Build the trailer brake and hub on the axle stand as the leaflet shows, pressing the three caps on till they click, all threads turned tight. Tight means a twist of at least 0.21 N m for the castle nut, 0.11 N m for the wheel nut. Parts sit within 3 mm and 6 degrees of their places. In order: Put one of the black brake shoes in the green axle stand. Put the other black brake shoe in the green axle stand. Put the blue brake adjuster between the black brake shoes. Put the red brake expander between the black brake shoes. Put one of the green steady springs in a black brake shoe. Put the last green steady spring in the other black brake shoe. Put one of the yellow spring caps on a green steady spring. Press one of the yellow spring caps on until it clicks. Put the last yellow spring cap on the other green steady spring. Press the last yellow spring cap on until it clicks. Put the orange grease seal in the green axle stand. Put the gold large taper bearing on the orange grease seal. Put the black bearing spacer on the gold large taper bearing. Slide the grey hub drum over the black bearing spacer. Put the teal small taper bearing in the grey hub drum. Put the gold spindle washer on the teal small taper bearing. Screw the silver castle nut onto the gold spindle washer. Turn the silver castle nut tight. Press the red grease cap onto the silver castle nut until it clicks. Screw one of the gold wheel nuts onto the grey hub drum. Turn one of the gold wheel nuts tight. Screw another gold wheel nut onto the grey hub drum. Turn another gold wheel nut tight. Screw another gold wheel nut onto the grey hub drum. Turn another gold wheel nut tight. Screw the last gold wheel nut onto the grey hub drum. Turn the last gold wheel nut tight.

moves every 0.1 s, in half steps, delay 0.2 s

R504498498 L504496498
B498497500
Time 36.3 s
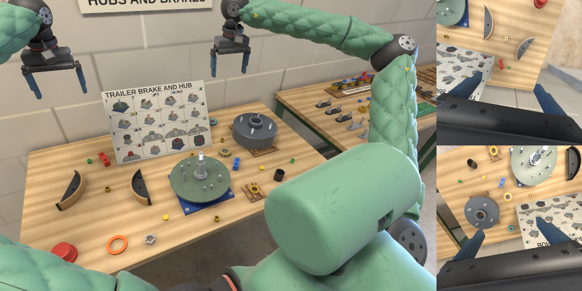C541 R515596460500600500407500462110e637559429 L388597413500600500407500462110e377566289

B493488500
B485477500
B478466501
B473457501
B469450501
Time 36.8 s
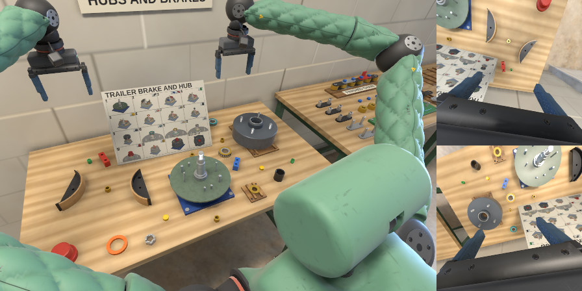C541 R524596458501600500407501462110e648559427 L397598412500600500407500462110e387566287

B467447500
B467447500
B468450500
B471455500
B477463500
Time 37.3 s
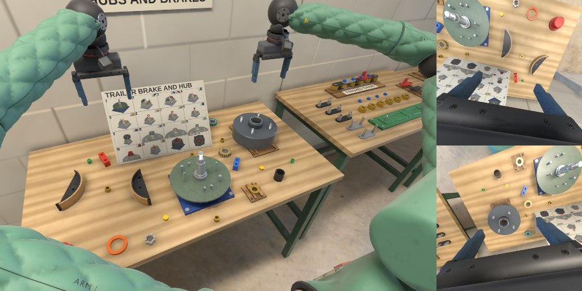C541 R556596452500600500407500462110e678559422 L429597406500600500407500462110e418566281

B483473500
B491486500
hold
hold
hold
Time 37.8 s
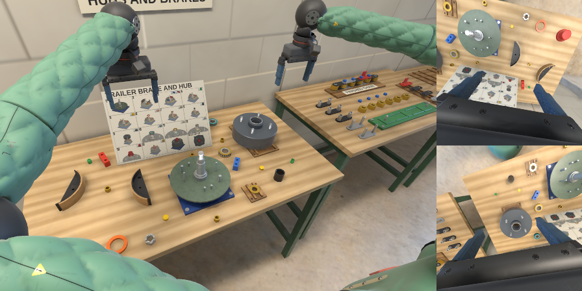C541 R570596450500600500407500462110e691559420 L443597403500600500407500462110e432567279

hold
hold
hold
hold
hold
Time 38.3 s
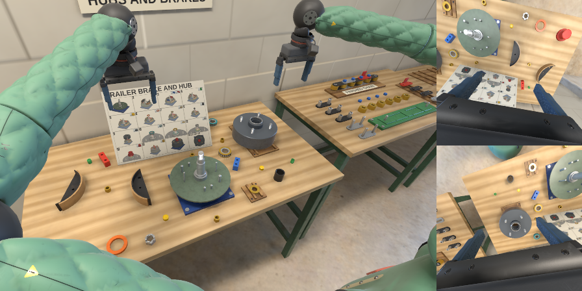C541 R570595450500600500407500462110e692559420 L443597403500600500407500462110e432566279

hold
hold
L502516495
L496540491500500500460
L488572488500498500460e482534499
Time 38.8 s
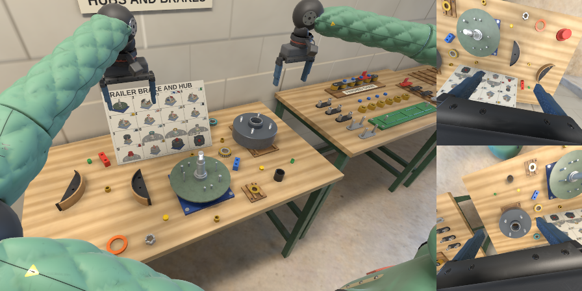C541 R569596450500600500408500462110e691559420 L442599403500600500407500462110e431567278

L485592485500498500460e480538493
L484602483500498500460e479544492
L483608481500498500460
L485608480500496500462e470572496
L486604482
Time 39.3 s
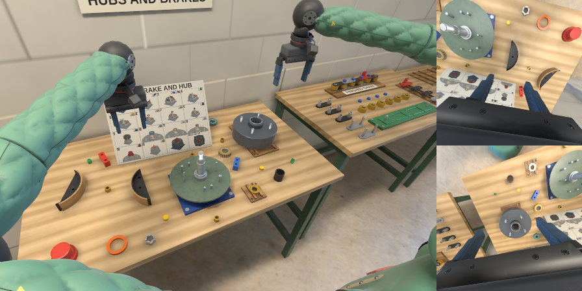C541 R569596450500600500408500462110e691559420 L438624399500600500408500460042e425578273

L483606481500498500500
L484606483500498500500e480562498
L484606483500496500500e480568498
L484608483e484558498
L487596484e490542502
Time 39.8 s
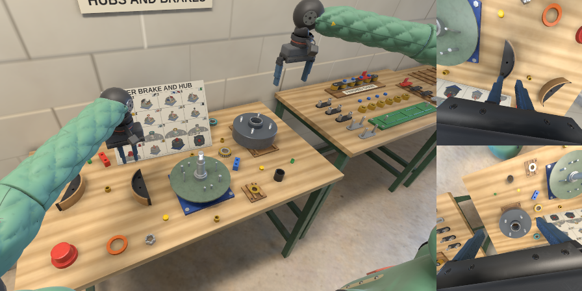C541 R569596450500600500408500462110e691559420 L433653395500600500409500458026e419596269

L490578487501498502500e494528507
L493556490
L498534494
L501516497
hold
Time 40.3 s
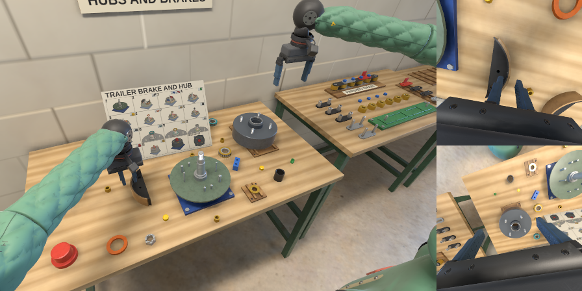C541 R569596450500600500408500462110e691559420 L430672392500600500410500457026e417604267

L502496499
L502496499
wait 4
L506494498
L506492498
hold
hold
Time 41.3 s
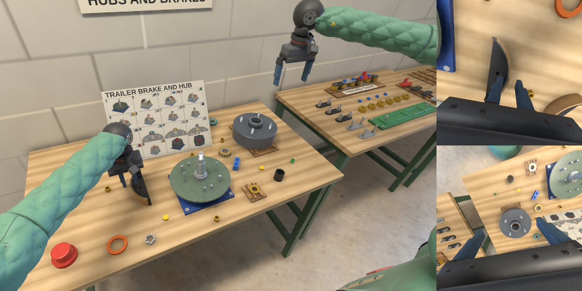C541 R569596450500600500408500462110e691559420 L430673392500600500410500457026e417604266

hold
L501508502
L502522504
L502532504
L503532501
L502524499e500502515
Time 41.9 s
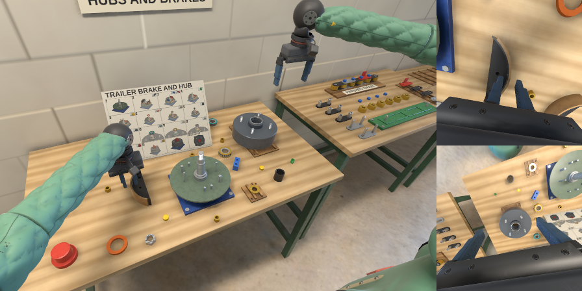C541 R569596450500600500408500462110e691559420 L430676393500600500410500457026e417605268

L504512498
L504502498
L502500499
hold
L502498499
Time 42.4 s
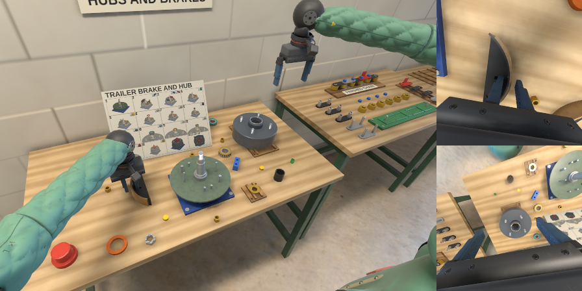C541 R569596450500600500408500462110e691559420 L430682393500600500410500457026e417606268

L504498498500500500474
hold
hold
hold
L501492497
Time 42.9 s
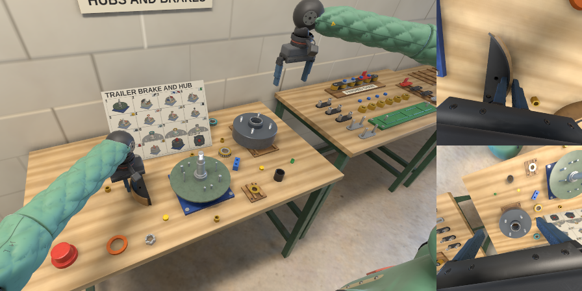C541 R569596450500600500408500462110e691559420 L430682393500600500410500457009e417606268

L504476498
L508456499
L530438500
L555426500e506470515
L574422501e508466525
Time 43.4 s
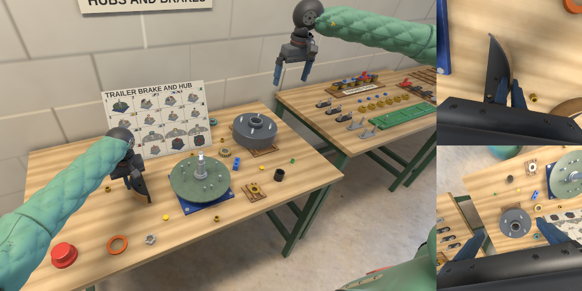C541 R569596450500600500408500462110e692559420 L432675393500600500410500456009e417605268

L582430499e509468527
L590438501e509470531
L590440503e511468535
L594444501e511468536
L593452499e512470538
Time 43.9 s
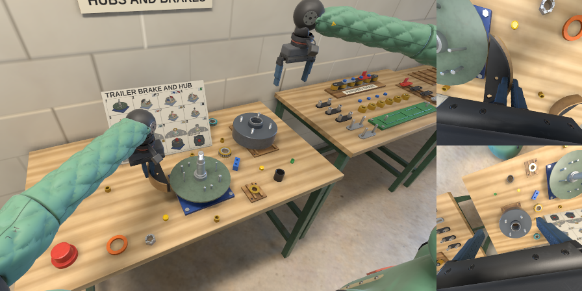C541 R569596450500600500408500462110e691559420 L455657393499600500410499457009e419596271

L582472499e510476539
L565494500e507486536
L537512499e503498527
L513518499e501506517
L501512497e501504513
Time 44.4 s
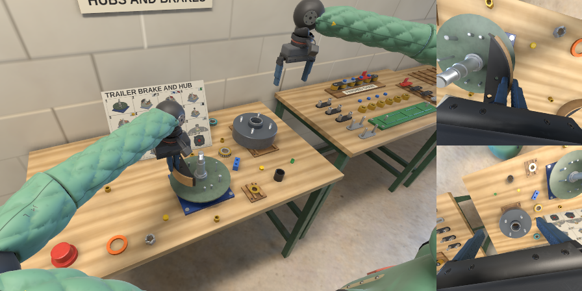C541 R569596450500600500408500462110e691559420 L471654393499600500410499457009e421591278

L502502499e501502513
hold
hold
hold
hold
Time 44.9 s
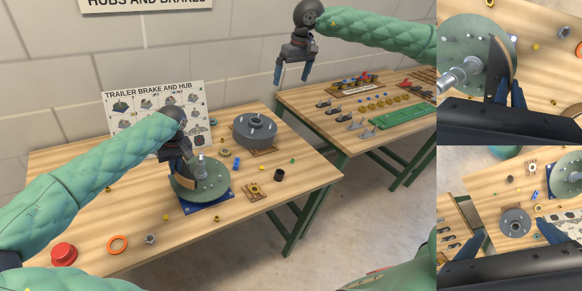C541 R569596450500600500408500462110e691559420 L471657393500600500410500457009e421591278

hold
L507494497
L512494497500498500500
L513498499
L506502499
L504506498
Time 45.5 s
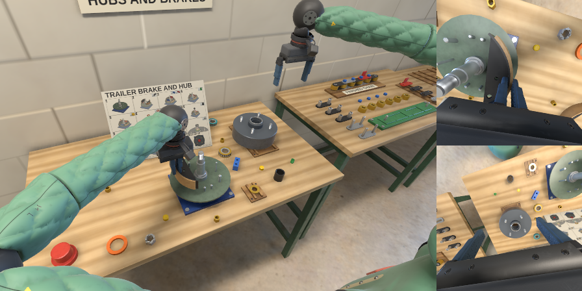C541 R569596450500600500408500462110e691559420 L472657393500600500410500456009e421591278

L502506499
L502504499
L502504499
L504508498500498500500
L502496499500500500500
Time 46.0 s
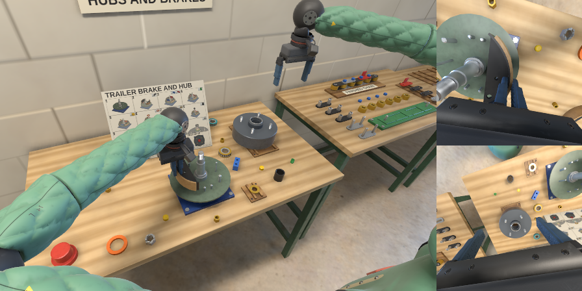C541 R569595450500600500408500462110e691559420 L473659393500600500410500456009e421592278

hold
hold
hold
hold
hold
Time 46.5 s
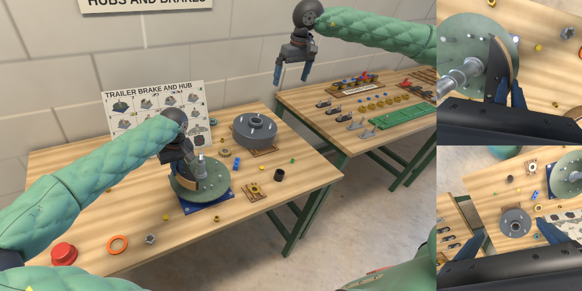C541 R569596450500600500408500462110e691559420 L472659394500600500410500456009e421592278

hold
L502492499
L498490501500504500500
L498494501
L500500500
L502506499
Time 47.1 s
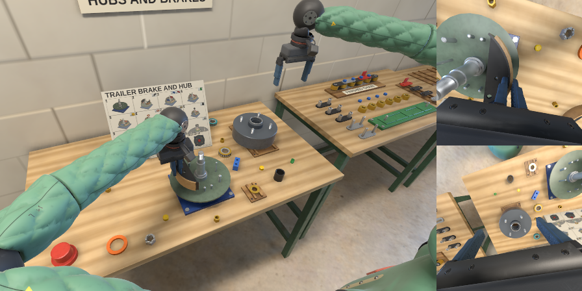C541 R569596450500600500408500462110e691559420 L472658394500600500410500457009e421592278

L502506499
L502506499
L504504498
L504506498
L504506498
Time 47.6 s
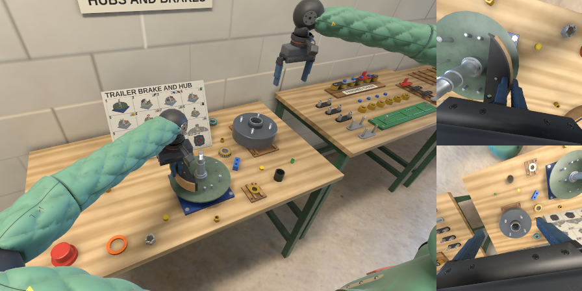C541 R569596450500600500408500462110e691559420 L472661394500600500410500457009e421593279

L502506499
L502504499
L504504498
L504504498
L502506499
